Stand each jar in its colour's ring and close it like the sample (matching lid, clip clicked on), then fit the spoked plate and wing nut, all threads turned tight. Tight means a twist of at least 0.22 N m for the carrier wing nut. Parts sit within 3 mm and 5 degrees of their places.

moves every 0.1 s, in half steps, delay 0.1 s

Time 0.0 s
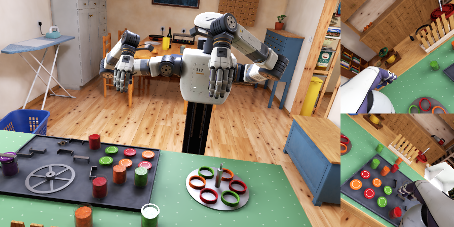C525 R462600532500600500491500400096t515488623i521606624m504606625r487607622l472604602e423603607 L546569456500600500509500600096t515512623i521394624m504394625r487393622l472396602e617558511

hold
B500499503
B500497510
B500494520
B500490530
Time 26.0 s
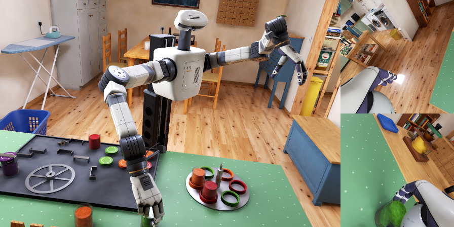C525 R502660399500600500558500418048t515515625i524577625m506578625r490540561l479539555e456582487 L634569510500600500424500565096t515512623i521394624m504394625r487393622l472396602e632558599

R523444527
R541436547500502500500r500501497l500501498
R554442568
R564454579500502500500
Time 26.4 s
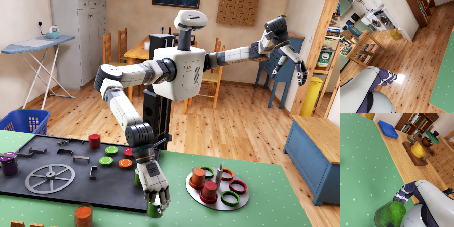C525 R507650407500600500557500418048t515514625i524577625m506578625r490541558l479540553e450581491 L634569510500600500424500565096t515512623i521394624m504394625r487393622l472396602e632558599

R567464582500504500500r500501499l500501499
R567468582
R568468584500502500500
R568468584500502500500r499501499l500501499
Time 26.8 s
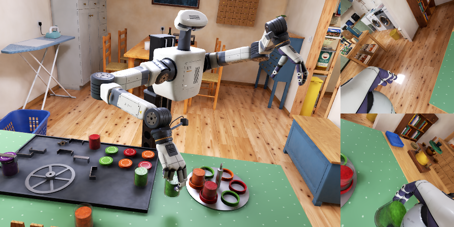C525 R521643423499600500555500416048t515514625i524577625m506578625r490542557l478541552e443590495 L634569510500600500424500565096t515512623i521394624m504394625r487393622l472396602e632558599

R568470584500504500500
R569470585
R567470586502502499500
R566470584502502499500
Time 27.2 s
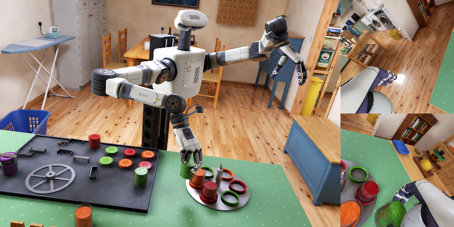C525 R536636443499600499553500415048t515514625i524577625m506578625r489542556l478542551e445582494 L634569510500600500424500565096t515512623i521394624m504394625r487393622l472396602e632558599

R569472585502504499500
R571474585
R567488582502504499500
R564514579
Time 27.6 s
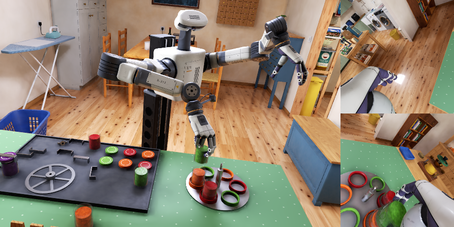C525 R550631461500600499551500414048t515514625i524577625m506578625r489542556l478542551e456564491 L634569510500600500424500565096t515512623i521394624m504394625r487393622l472396602e632558599

R551546565
R533576540
R515586519
R503578507
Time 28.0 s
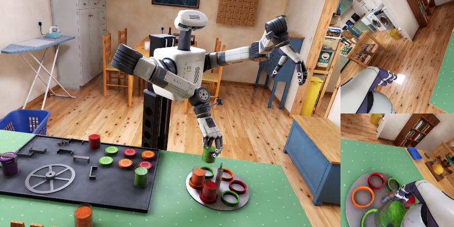C525 R558645470499600500550500414048t515514625i524577625m506578625r489542556l478542551e470560486 L635570510500600500424500565096t515512623i521394624m504394625r487393622l472396602e632558599

R499552503
R500524500500502500500
R500504500
hold
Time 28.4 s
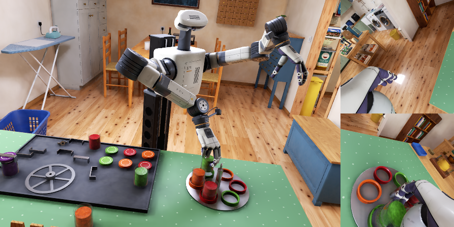C525 R558652471500600500550500413048t515514625i524577625m506578625r489542556l478542551e473562485 L634569510500600500424500565096t515512623i521394624m504394625r487393622l472396602e632558599

hold
R497514499500498500500
R497528499
R498532501
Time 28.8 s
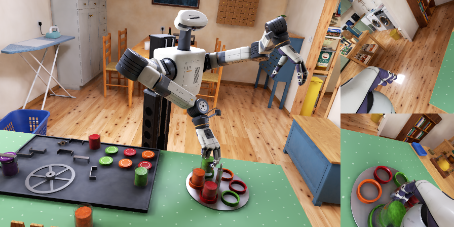C525 R558654470500600500550500414048t515514625i524577625m506578625r489542556l478542551e473563484 L634569510500600500424500565096t515512623i521394624m504394625r487393622l472396602e632558599

R500526500
R500514500
hold
hold
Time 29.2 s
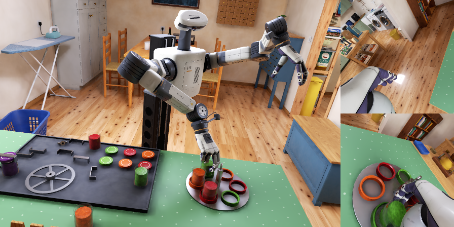C525 R558658470500600500550500414048t516514625i524577625m506577625r489542556l478542551e475565483 L634569510500600500424500565096t515512623i521394624m504394625r487393622l472396602e632558599

hold
Rt501517497i499492499m500491498
Rt500506500i500497500m500497500
Rt500499500i500501500m500501500
R500500500t500497500i500503500m500503500
Rt500496500i500505500m500505500
Rt499493500i500509500m500509500r500500503l501498502
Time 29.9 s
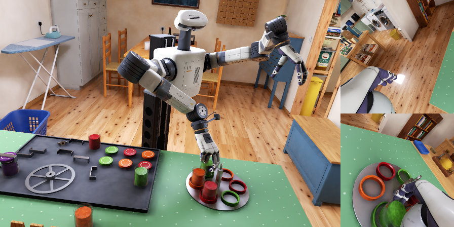C525 R558658471500600500550500414053t516511625i524579625m506580626r489542556l478542551e475565483 L634569510500600500424500565096t515512623i521394624m504394625r487393622l472396602e632558599

Rt499495500i500507500m500507500r500499504l500499503
Rt500498500m500503500r500500505l501498506
R500484500t500499500i499502500m500502500r500500504l500499503
R497458499r500500504l501498503
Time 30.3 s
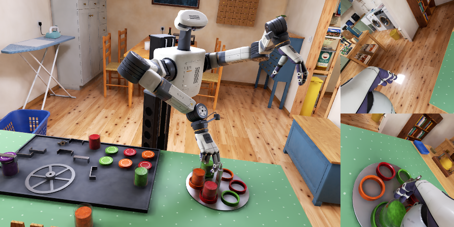C525 R558658471500600500550500414066t515506625i524587625m506587626r490542561l478540556e475565483 L634569510500600500424500565096t515512623i521394624m504394625r487393622l472396602e632558599

R485430496i500501500r500500502l501499503
R465412489500502500500r500500502e419500530
R444424483e399530534
R426454476500502500500r500499501e389570536
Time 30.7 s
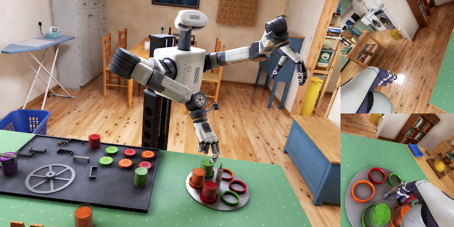C525 R551642468500600500550500413068t515505625i524588625m506588626r490542564l479539559e460565489 L634570510500600500424500565096t515512623i521394624m504394625r487393622l472396602e632558599

R418480473500504500500r500499501e390624538
R426496476e409678541
R436504480r500499501e443692543
R442508482500502500500l500500501e468654547
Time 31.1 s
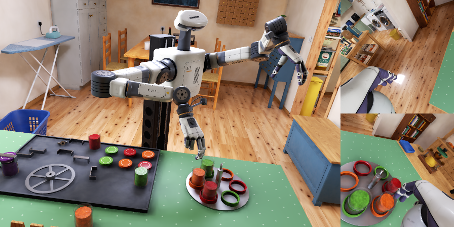C525 R538639464501600500548500412068t515505625i524588625m506588626r490541565l479539559e444587495 L634569510500600500424500565096t515512623i521394624m504394625r487393622l472396602e631558599

R428510477e471618557
R411508472498504501500
R393510467499506503500
R386512465
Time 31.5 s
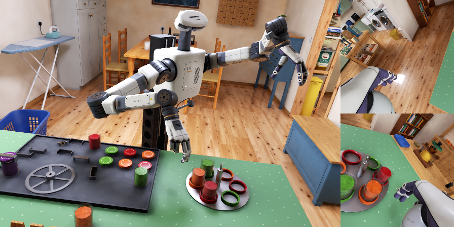C525 R519641458501600500546500411068t515505625i524588625m506588626r490540566l479539560e435621511 L634569510500600500424500565096t515512623i521394624m504394625r487393622l472396602e631558599

R389512466500504500500
R390512466500504500500
R400510468499504503500e486524548
R418508473499504503500e488512536
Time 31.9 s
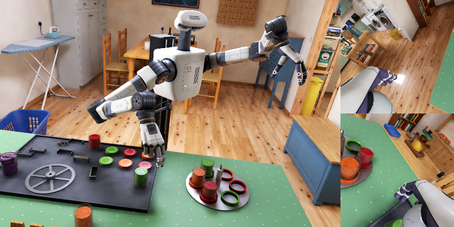C525 R499643452501600500544500410068t515505625i524588625m506588626r490540566l479539560e433630521 L634569510500600500424500565096t515512623i521394624m504394625r487393622l472396602e631558599

R444506481e491506524
R472504491
hold
R502498499500500500500
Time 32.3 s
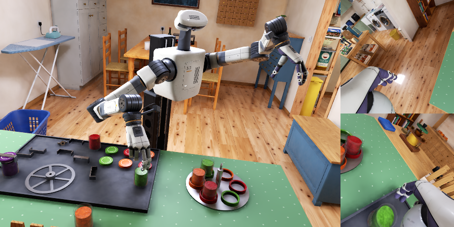C525 R489644448500600500542500409068t515505625i524588625m506588626r490540566l479539560e431632527 L634569510500600500424500565096t515512623i521394624m504394625r487393622l472396602e632558599

R503498501
R501502502
R503524501
R504552500t500501500i500496500m500497500
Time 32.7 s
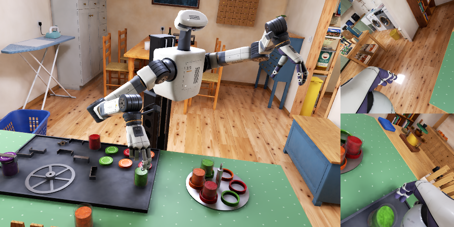C525 R489645448501600500542500409068t515505625i524588625m506588626r490540566l479539560e431632527 L634569510500600500424500565096t515512623i521394624m504394625r487393622l472396602e632558599

R503566501t500510500i500488500m500488500
R500562500i500488500m500488500
R500540500t500509500i500494500m500489500
Rt500499499i499500500m500499499
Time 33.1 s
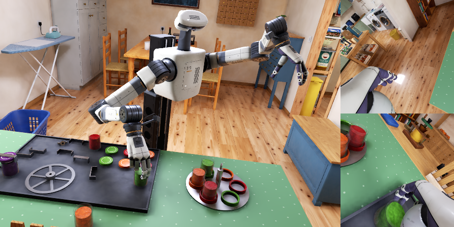C525 R490657448500600500543500409051t515513625i524578626m506579626r490540566l479539560e431636531 L634569510500600500424500565096t515512623i521394624m504394625r487393622l472396602e632558599

Rt500507499i499497499m500497498r500500498l500501498
Rt501517498i499492499m500493498r500500497l501500497
R500502500t501520497i499491499m500491498r500500497l501501497
Rt501522496i499488498m499487497r500500497l501501497
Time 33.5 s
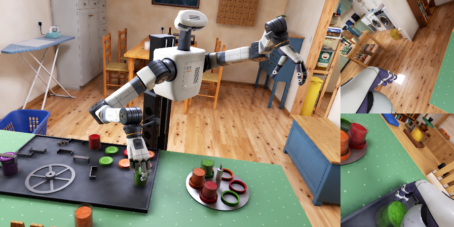C525 R490658448500600500542500409049t515514624i523577625m506578625r490540564l479539557e431637532 L634569510500600500424500565096t515512623i521394624m504394625r487393622l472396602e632558599

Rr500500497
R505494496i499488498r500500497l500500498
R517474488500502500500r500501497l500500498
R536456477
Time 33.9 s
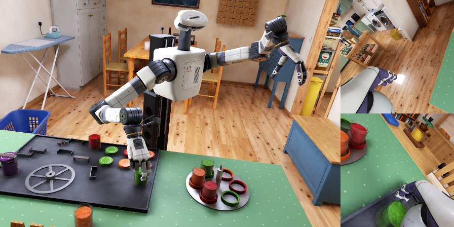C525 R490657448500600500542500409048t515514624i523576625m506577625r490540560l479540554e431636531 L634569510500600500424500565096t515512623i521394624m504394625r487393622l472396602e632558599

R562450463498504501500r500501497l500501498
R582454453500504500500e521440405
R590460447500506500500e526424401
R590466451500506500500r500501499l500501499e529414408
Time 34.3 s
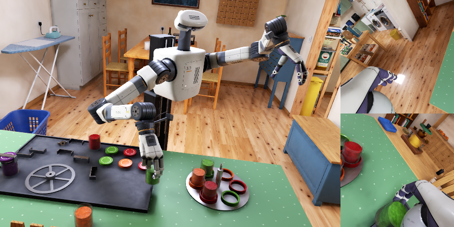C525 R504648440500600500540500408048t515514624i523576625m506577625r490541557l478541552e435629517 L634569510500600500424500565096t515512623i521394624m504394625r487393622l472396602e631558599

R586470457e531406418
R583472465499504498500e530382425
R566478475r500501499e521362445
R541484484497504499500e520342462
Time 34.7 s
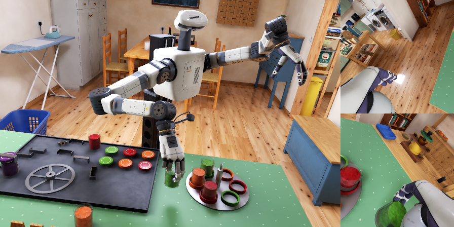C525 R521643432500600500537500407048t515514624i523576625m506577625r490542557l478542551e441608499 L634570510500600500424500565096t515512623i521394624m504394625r487393622l472396602e631558599

R528488490e533310476
R527488492500502500500e553332481
R534488493502502499500e557386485
R536490493
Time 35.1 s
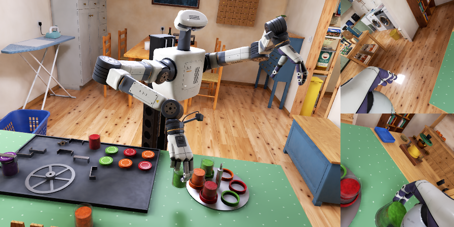C525 R529640430500600500535500406048t515514624i523576625m506577625r490543556l478542551e451568493 L634569510500600500424500565096t515512623i521394624m504394625r487393622l472396602e631558599

R544486491499502498500
R570478491500504500500e571458477
R595468493500506500500
R608468502500506500500
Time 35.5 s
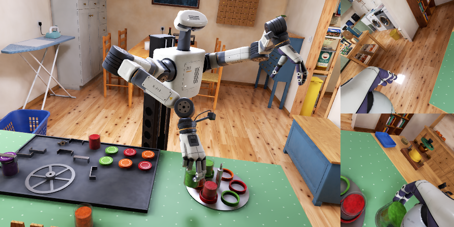C525 R542636428500600500532500405048t515514624i523576625m506577625r490543556l478542551e465559489 L634569510500600500424500565096t515512623i521394624m504394625r487393622l472396602e631558599

R610468512500506500500
R605472519500506500500
R601482521
R598508522499504498500
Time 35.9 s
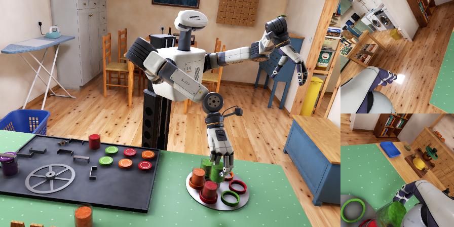C525 R564631431500600500528500404048t515514624i523576625m506577625r490543556l478542551e487551487 L634569510500600500424500565096t515512623i521394624m504394625r487393622l472396602e631558599

R581542519499504498500t500522496m501489498
R553574511500504500500
R524586505
R507578501
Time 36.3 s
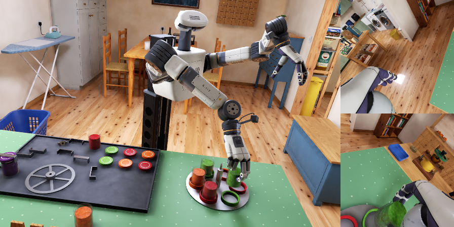C525 R576642434500600500526500403048t514514624i524576625m507578625r490543556l478542551e500553486 L635570510500600500424500565096t515512623i521394624m504394625r487393622l472396602e631558599

R500552500
R498526501
hold
hold
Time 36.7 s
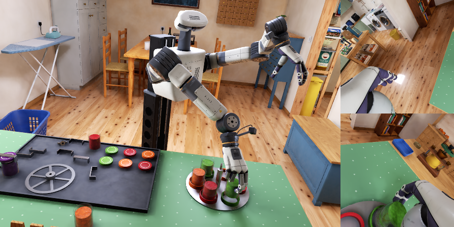C525 R577652434500600500526500403048t514514624i524576625m507578626r490543556l478542551e504558484 L634569510500600500424500565096t515512623i521394624m504394625r487393622l472396602e631558599

hold
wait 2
R498514501
R498530501
R497536499t502522496m499488497
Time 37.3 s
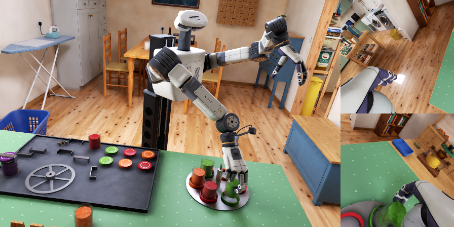C525 R576652434500600500526500403048t514514624i524576625m507578626r490543556l478542551e505559484 L634569510500600500424500565096t515512623i521394624m504394625r487393622l472396602e631558599

R500528500
R500516500
hold
hold
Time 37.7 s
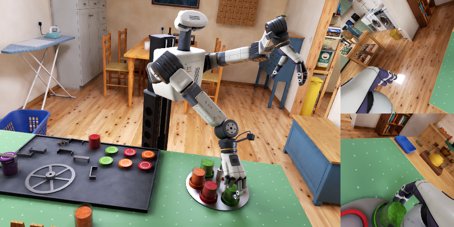C525 R576658434500600500526500403048t515514624i523576625m506577625r490543556l478542551e506562483 L634569510500600500424500565096t515512623i521394624m504394625r487393622l472396602e631558599

hold
Rt501517498i499492499m500491498
Rt500506500i500497500m500497500
Rt500499500i500501500m500501500
Rt499497500i500503500m500503500
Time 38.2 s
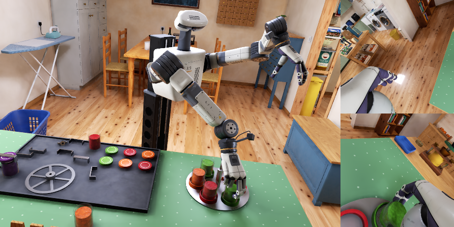C525 R576658434500600500526500403049t516512625i524576625m506577626r490543556l478542551e506562483 L634569510500600500424500565096t515512623i521394624m504394625r487393622l472396602e631558599

Rt499496500i500505500m500505500
Rt499493500i500510500m500509500r500500503l501498502
R500498500t500496500i500508500m500507500r500499504l500499503
Rr500498507l501498506
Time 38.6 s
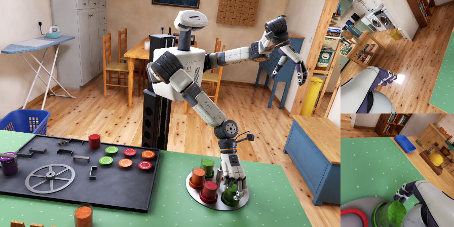C525 R576658434500600500526500403065t515506625i524586625m506586625r490542559l478540553e506562483 L634569510500600500424500565096t515512623i521394624m504394625r487393622l472396602e631558599

R500484500t500499500i500502500m500502500r500499504
R500458500r500501503l500500503
R497428499i500501500r500500502l500500502
R493406499l500500502
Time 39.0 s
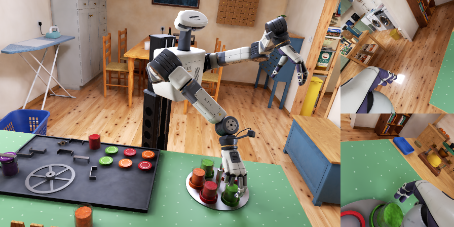C525 R576653434500600500526500403068t515505625i524588625m506588625r490542563l478539558e505560483 L634570510500600500424500565096t515512623i521394624m504394625r487393622l472396602e631558599

R473404493498502501500
R444418483500504500500r500499501
R419446475500506500500r500499501
R404478471500508500500r500500501
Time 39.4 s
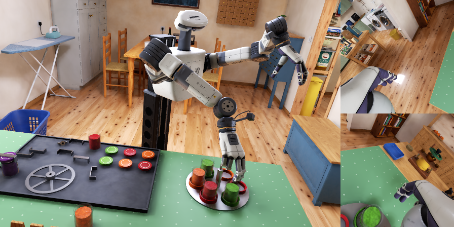C525 R568635431500600500524500403068t515505625i524588625m506588625r490540565l478539559e495552486 L635569510500600500424500565096t515512623i521394624m504394625r487393622l472396602e631558599

R396500468500508500500
R391510467500508500500
R394512468501508502500
R391514467501510502500
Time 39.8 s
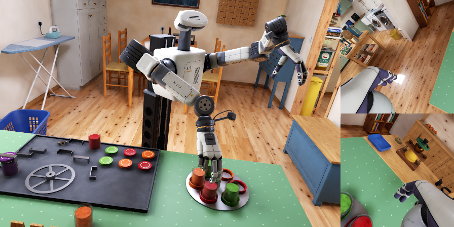C525 R547634425500600500518499402068t515505625i524588625m506588625r490540566l478539559e476555487 L634569510500600500424500565096t515512623i521394624m504394625r487393622l472396602e631558599

R393512467500510500500
R393512467500508500500
R393512467500508500500e427542522
R391512467498508501500e431550522
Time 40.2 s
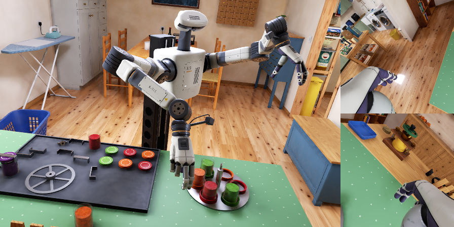C525 R522637417501600500511500401068t515505625i524588625m506588625r490540566l478539559e456565491 L634569510500600500424500565096t515512623i521394624m504394625r487393622l472396602e631558599

R394510468498508501500
R396514468501508502500e449546523
R396514468501510502500e466514522
R394512468500510500500e479484521
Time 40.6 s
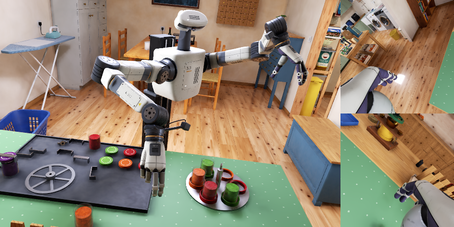C525 R500640410500600500505500400068t515505625i524588625m506588625r490540566l478539559e445574496 L634569510500600500424500565096t515512623i521394624m504394625r487393622l472396602e632558599

R392510469498508501500e484476518
R391510467498508501500e489482514
R393512467500510500500e493490510
R393512467500510500500e494502505
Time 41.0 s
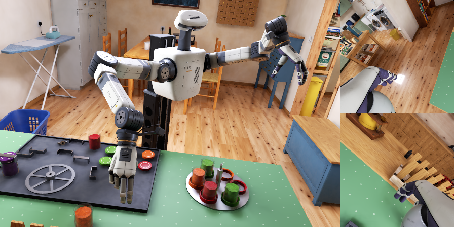C525 R478642403501600500499500400068t515505625i524588625m506588625r490540566l478539559e442570499 L634569510500600500424500565096t515512623i521394624m504394625r487393622l472396602e632558599

R394512468501508502500
R399512471500508500500
R407512474500508500500
R424508477498506501500
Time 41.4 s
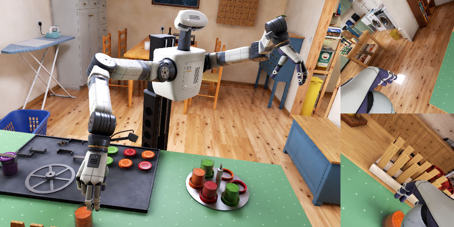C525 R457645397501600500494500400068t515505625i524588625m506588625r490540566l478539559e441575499 L634569510500600500424500565096t515512623i521394624m504394625r487393622l472396602e632558599

R450506485499504503500
hold
hold
R500498500
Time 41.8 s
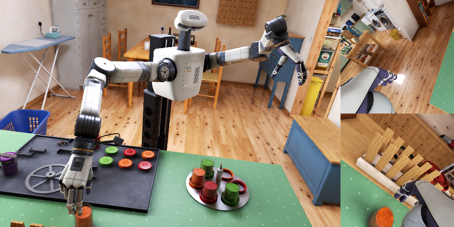C525 R451646395500600500492500400068t515505625i524588625m506588625r490540566l478539559e441577498 L634569510500600500424500565096t515512623i521394624m504394625r487393622l472396602e632558599

hold
R500504500
R500520500
R499536503
